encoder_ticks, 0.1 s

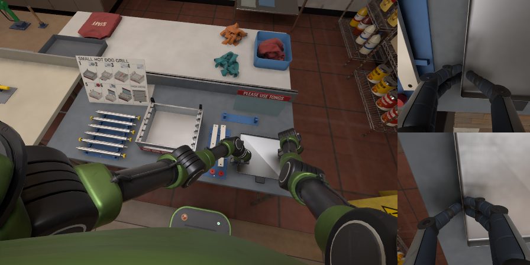R joints 15 27 31 -47 -57 -77, 541 -416 20, 0 0 -100, 2 100 0, 5, tips 0 -12 145, 12 10 146, -12 9 146. L joints -39 31 25 52 -40 91, 457 -156 20, 0 -1 -100, -2 -100 1, 7, tips 0 13 145, 12 -10 147, -12 -12 146. Torso joints 829. Base. Camera 95 10 1016, 46 8 -88, 17 -99 0
2220,2360,2399,1508,1394,1167,5,0,-12,145,12,10,146,-12,9,146,1606,2398,2327,2643,1588,3083,7,0,13,145,12,-10,147,-12,-12,146,829,0,0,2048

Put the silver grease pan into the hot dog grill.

2220,2366,2383,1501,1400,1175,0,0,-8,145,12,6,146,-12,5,146,1606,2404,2310,2646,1593,3077,1,0,11,145,12,-10,146,-12,-8,147,829,0,0,2048
